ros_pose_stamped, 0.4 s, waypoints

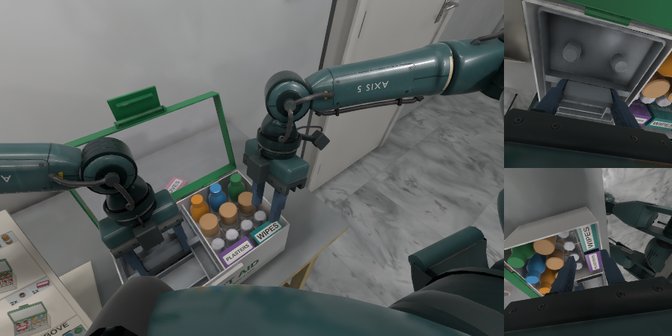R 332 -153 168, -19 20 -96, -96 -25 14, 41. L 337 48 116, -21 -6 -98, 23 -97 0, 70. Base. Head -22 47. Camera 103 -31 554, 63 -26 -73, -38 -92 0
right_pose: {position: {x: 0.3321, y: -0.1532, z: 0.1684}, orientation: {x: -0.779, y: 0.611, z: 0.139, w: 0.020}}
right_gripper: {position: 0.0413}
left_pose: {position: {x: 0.3369, y: 0.0478, z: 0.1162}, orientation: {x: 0.987, y: 0.116, z: -0.110, w: 0.015}}
left_gripper: {position: 0.0696}
base: {forward: 0.0000, left: 0.0000, turn_left: 0.000}
head: {pan: -0.392, tilt: 0.821}

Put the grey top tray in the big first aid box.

right_pose: {position: {x: 0.3323, y: -0.1532, z: 0.1681}, orientation: {x: -0.779, y: 0.611, z: 0.139, w: 0.020}}
left_pose: {position: {x: 0.3364, y: 0.0483, z: 0.1094}, orientation: {x: 0.987, y: 0.115, z: -0.109, w: 0.015}}
left_gripper: {position: 0.0649}
base: {forward: -0.0001, left: 0.0001, turn_left: 0.000}
head: {pan: -0.390, tilt: 0.821}
